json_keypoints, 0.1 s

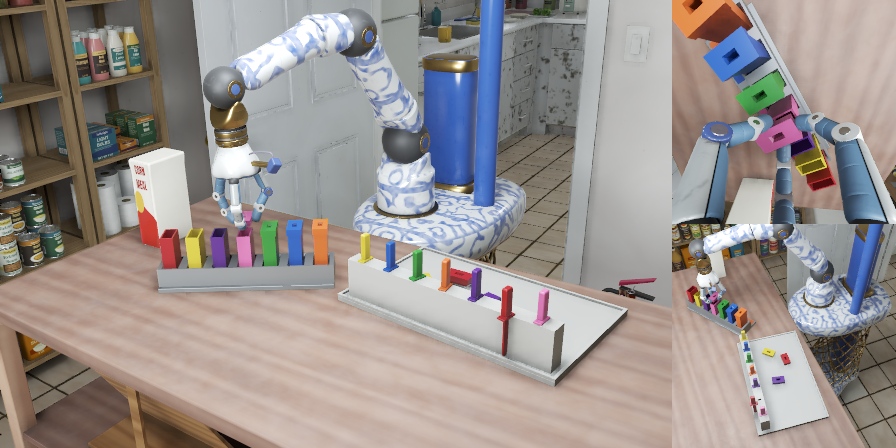R 567 -55 1105, -4 3 -100, 90 -43 -5, 30, tips 0 -23 146, 19 11 146, -21 11 146. Base. Camera 1478 846 1611, -74 -55 -38, -59 81 -4
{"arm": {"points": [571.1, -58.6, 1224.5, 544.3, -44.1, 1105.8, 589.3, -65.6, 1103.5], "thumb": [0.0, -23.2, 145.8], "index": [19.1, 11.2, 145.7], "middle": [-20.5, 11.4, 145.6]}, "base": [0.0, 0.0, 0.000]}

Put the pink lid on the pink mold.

{"arm": {"points": [573.0, -58.2, 1219.3, 552.8, -47.1, 1100.2, 584.5, -61.8, 1098.6], "thumb": [0.0, -15.5, 143.2], "index": [9.6, 5.7, 141.4], "middle": [-10.3, 4.7, 140.7]}}
